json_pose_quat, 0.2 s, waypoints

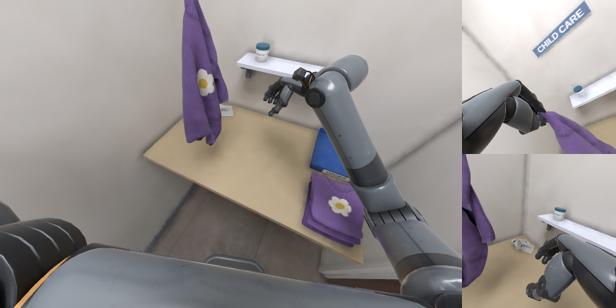R 600 -59 313, 1 48 -88, 98 16 10, 51, tips 17 13 123, 27 80 125, 6 81 124, -16 81 121. L 573 178 600, 46 -3 -89, -88 8 -46, 0, tips 16 -39 124, 24 -55 125, 6 -51 126, -13 -48 121. Base. Head 8 52. Camera 125 11 632, 61 8 -79, 14 -99 0
{"right": {"position": [0.600, -0.059, 0.313], "rotation": [0.157, -0.618, -0.746, -0.194], "gripper": 0.051, "thumb": [0.017, 0.013, 0.123], "index": [0.027, 0.080, 0.125], "middle": [0.006, 0.081, 0.124], "ring": [-0.016, 0.081, 0.121]}, "left": {"position": [0.573, 0.178, 0.600], "rotation": [0.165, -0.657, 0.715, -0.173], "gripper": 0.000, "thumb": [0.016, -0.039, 0.124], "index": [0.024, -0.055, 0.125], "middle": [0.006, -0.051, 0.126], "ring": [-0.013, -0.048, 0.121]}, "base": [0.000, 0.000, 0.000], "head": [0.139, 0.908]}

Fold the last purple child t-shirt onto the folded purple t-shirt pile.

{"right": {"position": [0.606, -0.041, 0.328], "rotation": [0.211, -0.603, -0.735, -0.228], "thumb": [0.017, 0.012, 0.123], "index": [0.027, 0.081, 0.125], "ring": [-0.015, 0.081, 0.121]}, "left": {"position": [0.572, 0.178, 0.601], "thumb": [0.023, -0.080, 0.100], "index": [0.022, -0.029, 0.112], "middle": [0.006, -0.036, 0.118], "ring": [-0.012, -0.048, 0.120]}}
